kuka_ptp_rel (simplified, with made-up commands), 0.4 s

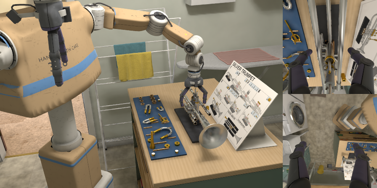R joints 163 27 -124 106 -84 61 28, 298 -257 569, 0 0 -100, -57 82 0, 126, tips 0 -74 146, 0 74 147. L joints 77 47 -111 55 -59 9 -44, 417 495 112, 0 0 -100, 83 56 0, 100, tips 0 59 146, 0 -58 147. Torso joints 718. Base. Camera 728 -716 784, -40 80 -44, 91 42 -6

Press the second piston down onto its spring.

R: PTP_REL {A1 -0.12, A2 -0.14, A3 -0.02, A4 -0.15, A5 0.05, A6 -0.02, A7 0.00}
L: PTP_REL {A1 -1.42, A2 -5.04, A3 0.06, A4 -4.73, A5 0.33, A6 0.96, A7 0.94}
